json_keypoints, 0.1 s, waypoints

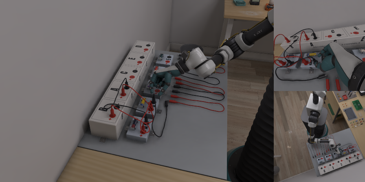R 513 -442 888, 69 24 -68, 33 -94 0, 11, tips 15 28 124, 15 65 125, 6 43 74, -10 41 65, -22 39 59. Base. Camera 1112 160 1576, -49 -60 -63, -77 64 -2
{"arm": {"points": [430.4, -471.6, 970.6, 507.8, -427.8, 888.6, 518.0, -457.1, 888.4], "thumb": [14.9, 28.4, 124.1], "index": [15.3, 65.5, 124.9], "middle": [6.4, 43.4, 73.5], "ring": [-9.7, 40.6, 64.7], "little": [-21.6, 39.1, 58.6]}, "base": [0.0, 0.0, 0.000]}

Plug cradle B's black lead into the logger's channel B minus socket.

{"arm": {"points": [396.0, -484.6, 996.6, 473.0, -439.7, 914.5, 484.0, -471.1, 914.4], "thumb": [15.0, 26.9, 124.7], "index": [14.9, 66.6, 125.5], "middle": [6.3, 43.5, 74.7], "ring": [-9.7, 40.6, 65.0], "little": [-21.1, 38.5, 59.2]}, "base": [0.4, 0.7, 0.001]}
